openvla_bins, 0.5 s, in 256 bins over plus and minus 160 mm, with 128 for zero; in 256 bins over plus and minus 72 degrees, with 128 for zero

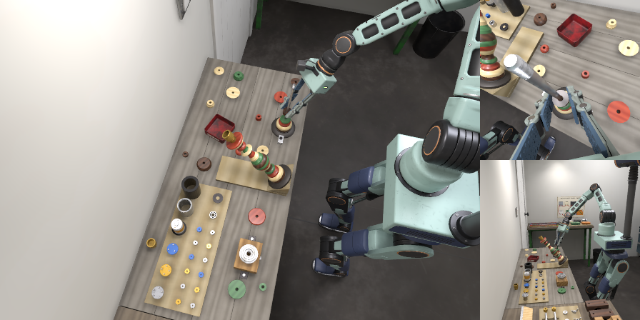R 167 -176 1133, -50 56 66, -41 -82 39, 28. Base. Camera 1077, 1 -42 -91

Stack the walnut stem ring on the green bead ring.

128 138 150 128 128 128 77 128 128 128
